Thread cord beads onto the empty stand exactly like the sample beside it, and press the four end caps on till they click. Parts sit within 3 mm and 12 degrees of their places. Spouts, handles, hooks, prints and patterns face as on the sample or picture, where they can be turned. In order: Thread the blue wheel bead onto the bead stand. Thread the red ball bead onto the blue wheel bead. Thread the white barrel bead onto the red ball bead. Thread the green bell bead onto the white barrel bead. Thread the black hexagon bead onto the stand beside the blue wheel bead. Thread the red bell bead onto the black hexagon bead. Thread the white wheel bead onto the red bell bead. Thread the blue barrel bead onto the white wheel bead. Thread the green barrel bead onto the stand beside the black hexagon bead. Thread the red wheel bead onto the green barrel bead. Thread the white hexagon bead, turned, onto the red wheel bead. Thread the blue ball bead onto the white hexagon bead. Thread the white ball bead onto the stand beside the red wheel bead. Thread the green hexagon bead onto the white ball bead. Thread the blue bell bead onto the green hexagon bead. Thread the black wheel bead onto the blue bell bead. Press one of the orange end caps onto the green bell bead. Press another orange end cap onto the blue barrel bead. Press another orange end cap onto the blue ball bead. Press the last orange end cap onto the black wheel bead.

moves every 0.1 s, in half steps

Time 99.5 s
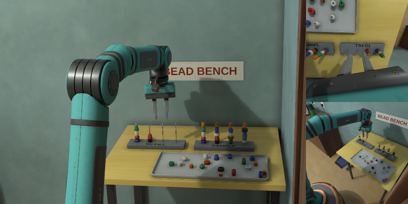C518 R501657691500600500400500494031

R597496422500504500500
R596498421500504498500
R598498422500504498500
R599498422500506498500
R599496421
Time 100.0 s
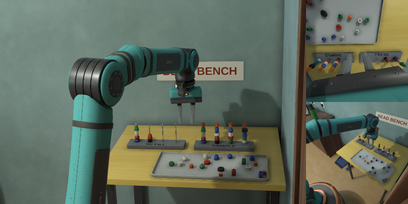C518 R524657673500600501400500498032

R598496420498504500500
R597498421498504500500
R597502423
R596508422500504498500
R594524426500506498500
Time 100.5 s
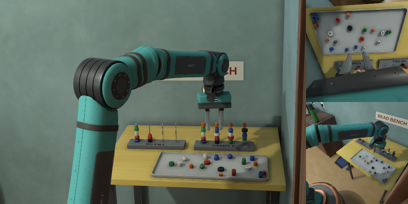C518 R547657655499600500400499501032

R589542429
R583562432500504498500
R576572438
R564576446500504498500
R552572456
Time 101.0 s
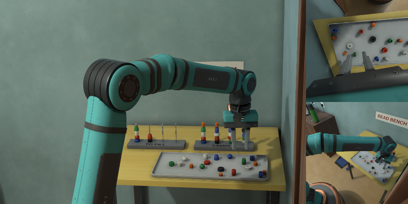C518 R565670642500600501400500504032

R533552471
R515530485
R502510496
R498502498
hold
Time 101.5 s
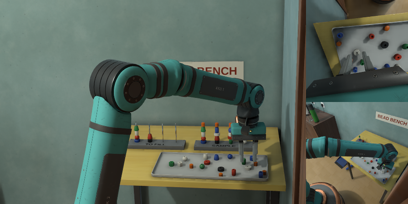C518 R571679637500600500400500505032

hold
hold
R500504498
R500512498
R500520498498500502500
R498522498
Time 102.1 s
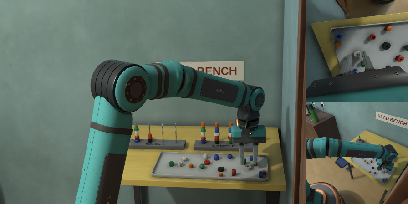C518 R571682637500600500400500505032

R498522498500500500500
R498518498
R498510498
R500506498
hold
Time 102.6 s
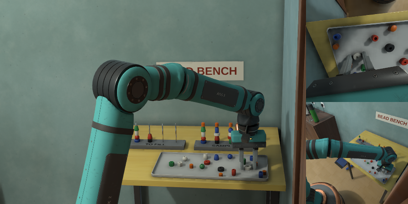C518 R571686637500600500400500505032

hold
R498498498500500500495
hold
R498496498500500500495
hold
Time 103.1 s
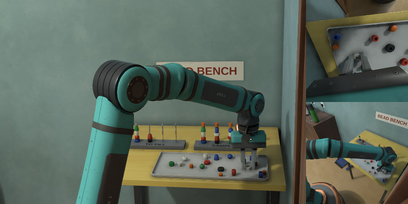C518 R571686637500600500400500505022

R498496498500500500495
hold
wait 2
R500490498
R498480500
R488456507
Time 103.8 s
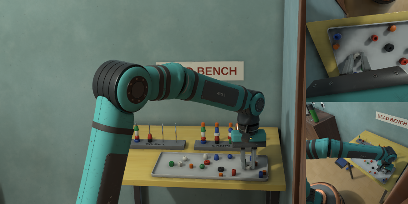C518 R571685637500600500400500505022

R473432517
R454414534
R436412547
R423418558
R413428563
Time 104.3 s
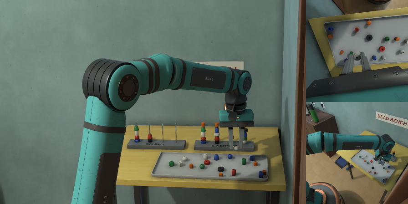C518 R560668645500600499400500505022

R407448569
R401468571
R400486575
R398492575
R398496577
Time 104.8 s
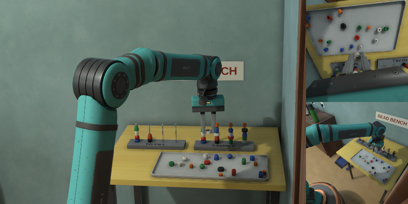C518 R538661662500600499400500505022

R396498575
R396498575
R396498575
R398496577
R398496577
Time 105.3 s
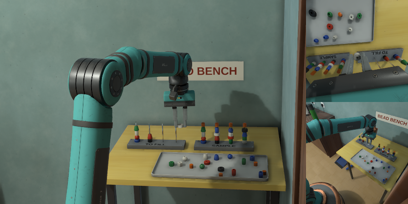C518 R514661681500600499400500505022

R398498575
R398498575
R403498569
R415496562
R440496543
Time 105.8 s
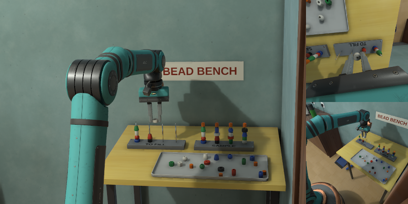C518 R492661698500600499400500505022

R463496526
R484498509
hold
hold
hold
R498504498
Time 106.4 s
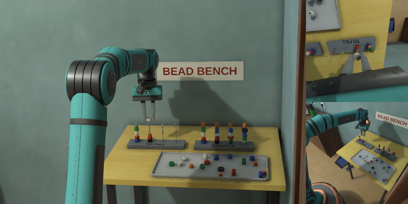C518 R487661701500600500400500505022

R496510498
R496516498
R498520498
R500526498
R500532498
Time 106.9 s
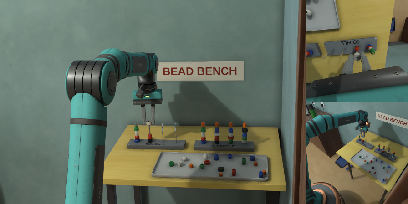C518 R487665701500600500400500505022

R498540498
R498542498
R498536498
R498524498
hold
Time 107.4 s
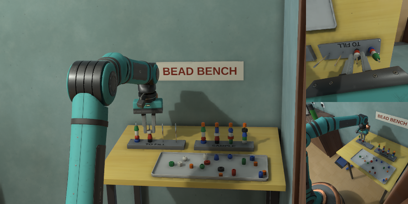C518 R487674702500600500400500505022

hold
R498498498
hold
hold
R498498498500500500510
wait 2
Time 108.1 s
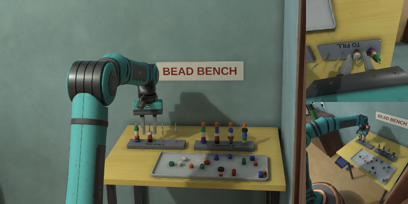C518 R487675701500600500400500505032

hold
R500492498
R500486498502500500500
R500468498
R498446498
R506432492
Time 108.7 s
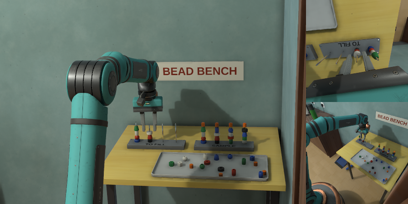C518 R487672701500600500400500505032

R517428481
R538442462500502500500
R561464443500504500500
R578484428
R587492418500504500500
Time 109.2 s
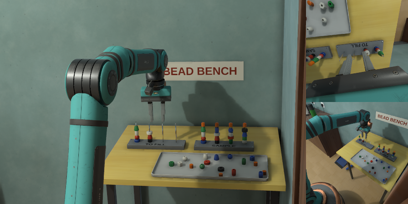C518 R497660692499600500400499507032

R590496416500504498489
R592496415500504498500
R592498416500504498500
R591498416500504500500
R591498415500504500500
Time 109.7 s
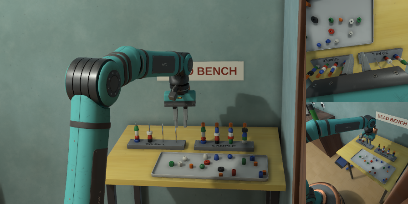C518 R519660673500600501400499510021

R592498414498504498500
R592496416500504498500
R591496415500504498500
R592498414500504500500
R592498416498506498500
